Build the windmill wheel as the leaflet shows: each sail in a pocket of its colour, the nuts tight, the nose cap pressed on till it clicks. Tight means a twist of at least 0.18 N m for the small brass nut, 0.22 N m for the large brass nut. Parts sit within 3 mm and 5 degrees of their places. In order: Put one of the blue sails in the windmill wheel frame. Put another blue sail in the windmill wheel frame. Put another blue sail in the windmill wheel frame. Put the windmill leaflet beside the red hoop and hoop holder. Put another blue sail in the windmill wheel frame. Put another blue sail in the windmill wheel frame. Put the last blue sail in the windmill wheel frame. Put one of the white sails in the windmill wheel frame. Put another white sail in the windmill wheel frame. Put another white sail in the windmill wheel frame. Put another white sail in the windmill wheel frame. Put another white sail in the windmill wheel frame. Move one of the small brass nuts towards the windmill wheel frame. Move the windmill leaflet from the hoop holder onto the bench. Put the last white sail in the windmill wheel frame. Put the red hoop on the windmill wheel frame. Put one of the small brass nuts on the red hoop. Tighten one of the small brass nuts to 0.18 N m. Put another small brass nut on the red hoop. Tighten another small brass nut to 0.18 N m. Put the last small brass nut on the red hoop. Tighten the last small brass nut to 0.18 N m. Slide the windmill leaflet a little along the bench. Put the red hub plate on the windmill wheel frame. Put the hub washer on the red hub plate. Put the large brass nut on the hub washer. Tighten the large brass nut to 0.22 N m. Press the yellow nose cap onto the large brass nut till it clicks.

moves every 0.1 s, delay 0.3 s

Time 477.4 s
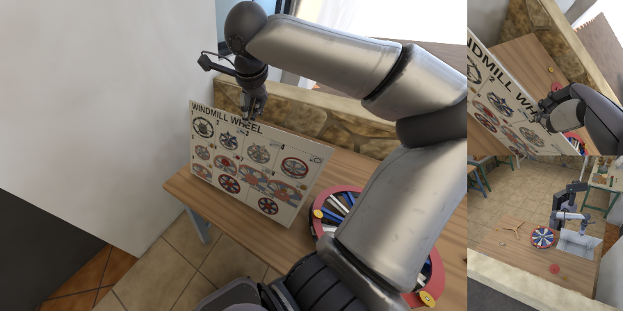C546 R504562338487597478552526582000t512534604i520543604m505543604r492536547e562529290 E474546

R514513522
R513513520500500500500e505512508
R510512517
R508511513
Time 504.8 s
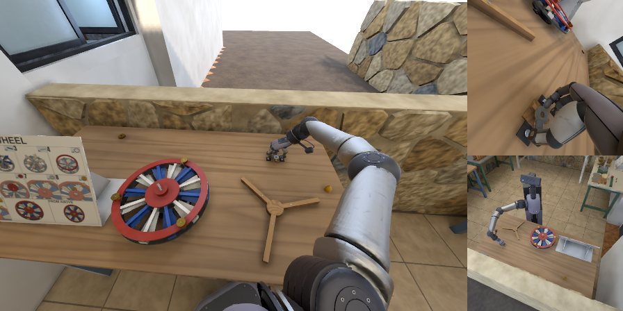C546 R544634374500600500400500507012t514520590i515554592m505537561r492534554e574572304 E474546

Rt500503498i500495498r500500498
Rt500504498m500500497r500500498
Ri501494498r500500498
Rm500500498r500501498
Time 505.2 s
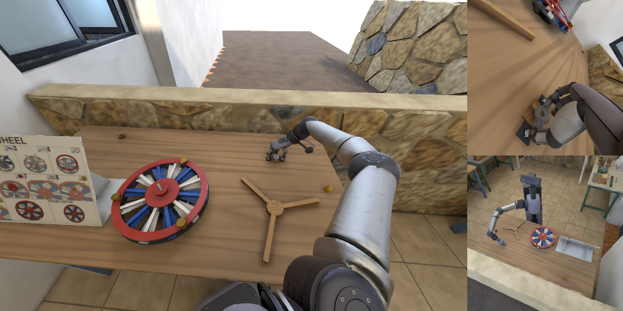C546 R544634374500600500400500507012t514521591i515555592m505537557r492534551e574572304 E474546

R499499499m500500498
R499497499r500501498
R499489499m500501498
R498475499t500502499i500495498m500501499
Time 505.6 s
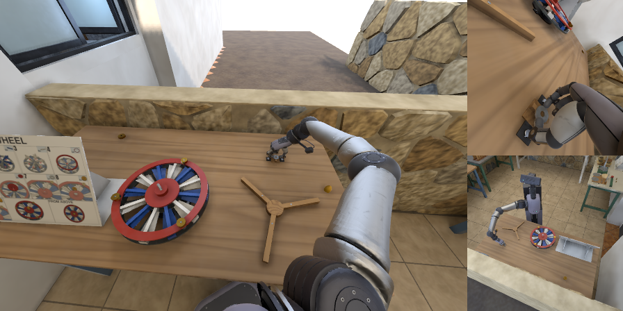C546 R544634374500600500400500507012t514522591i515555592m505537555r492535549e573572304 E474546

R494460497t500501499i500496498m500500501r500500501
R488448493m500499503r500500502
R479443489500499500500
R468443483500498499500r500500502
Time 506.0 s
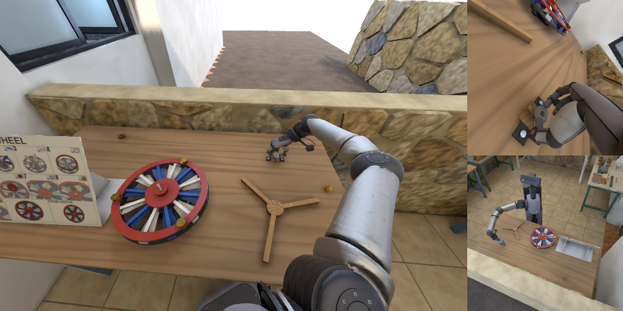C546 R543630374500600500400500507012t514521591i514555592m505538553r492535548e574571304 E474546

R457449478500497499500e506489491
R448457474500496499500t500502498i501495498e503492495
R443466471500496500500t500503498r500500499e500492498
R439474469499496500500m500500499
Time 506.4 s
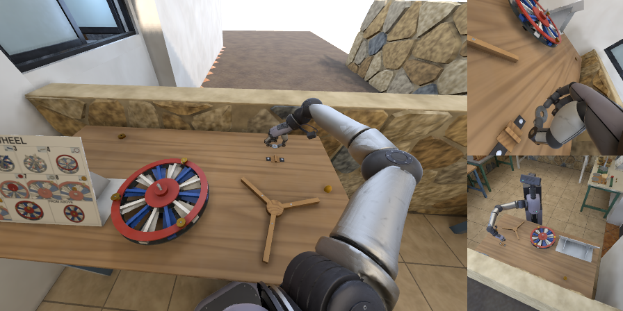C546 R534610369501600500400500505012t515521591i514555592m505537556r492535550e577565300 E474546

R436481467499496500500t499504498i501494497r500500498
R435487467499496500500m500500498
R434491467500496501500r500501498
R434494467500496501500m500501498
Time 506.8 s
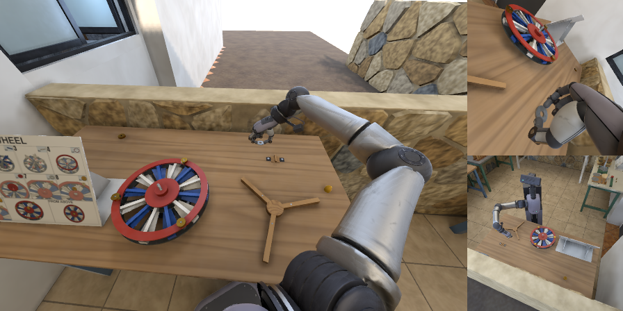C546 R515600360501600500400501501012t515522591i515555592m505537555r492535549e576562300 E474546

R434496466500495501500
R434498466500495500500
R434499466500495500500e469484515
R434500466500496500500
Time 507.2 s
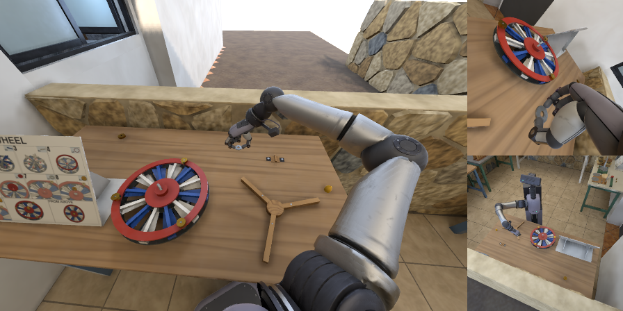C546 R494598349501600500400501496012t514522591i514555592m505538553r492536547e570556303 E474546

R434500466500496500500
R434500466500496500500
R434499466500496500500
R434500467500496501500
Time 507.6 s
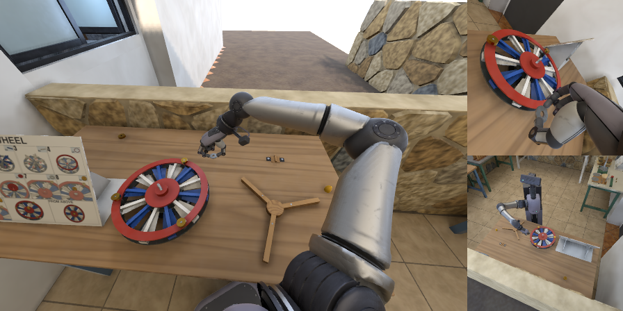C546 R472598338502600500400502491012t514522591i514555592m505538553r492536547e559550307 E474546

R435502467500496501500
R437506468500496501500
R446513472500496500500e452499505
R458522478
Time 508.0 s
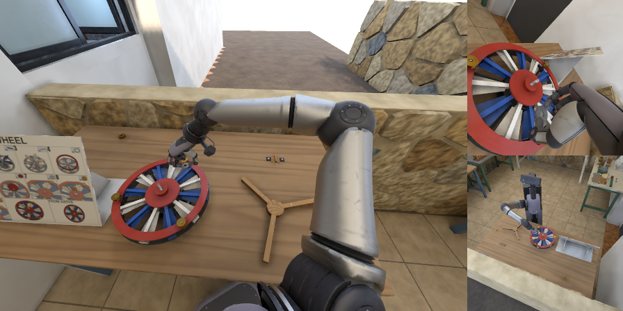C546 R454598329502600500401502487012t514522591i514555592m505538553r492536547e547545310 E474546

R474523486
R487516493500499501500t500502498i501495498
R495507497t500501499i501496499m500499502r500499501
Rr500499502
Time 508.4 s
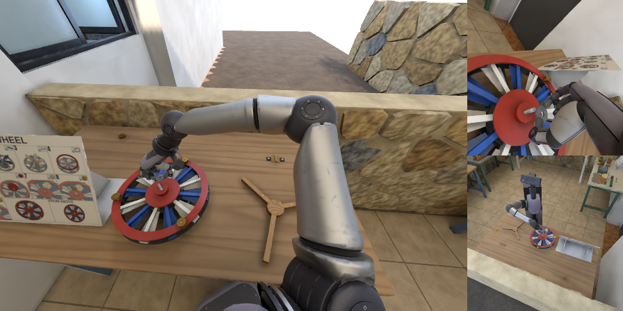C546 R436604320503600500402503483012t514522591i514555592m505538553r492536547e528544312 E474546

Rm500499503r500499503
hold
hold
R500500499501500501500
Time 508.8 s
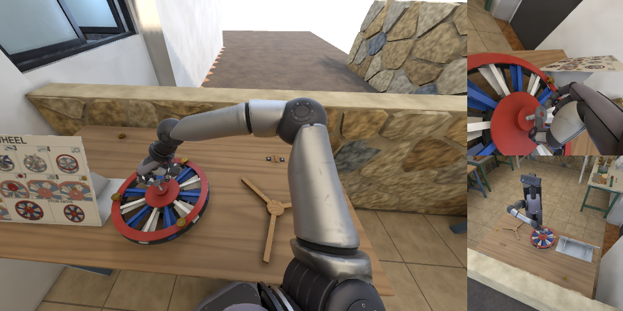C546 R434606319502600500402502482012t514521591i515555592m505537555r492535549e527544312 E474546

R500501499502500501500
R500501499504500502500
R500501499504500502500
R500501498505500503500
R500502498505500503500
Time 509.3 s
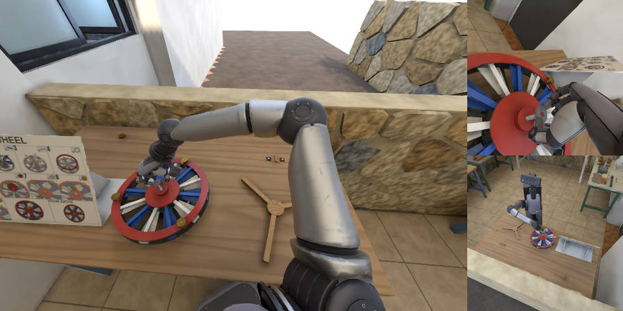C546 R435606319501600500402501482012t514521591i515555592m505537556r492535550e527544312 E474546

R500504499
R500506499504500502500
R500508499
R499509499
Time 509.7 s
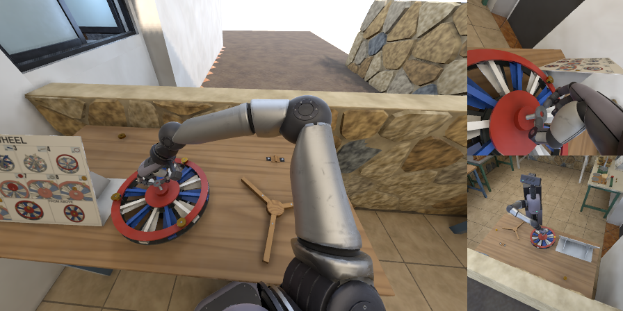C546 R435607319498600506402499482012t514521591i515555592m505537556r492535550e528543311 E474546

hold
R499504499
hold
R500500499
